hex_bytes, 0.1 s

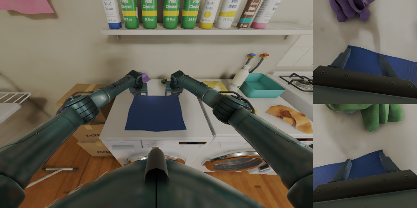R 112 486 586, -2 91 41, 100 2 -1, 77. L -114 485 581, 0 92 40, 100 0 0, 76. Base. Head 0 45. Camera 1356, 0 71 71, 100 0 0

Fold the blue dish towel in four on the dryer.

8008008008008008004CB7FE7FE8078008008004E7800800800800800
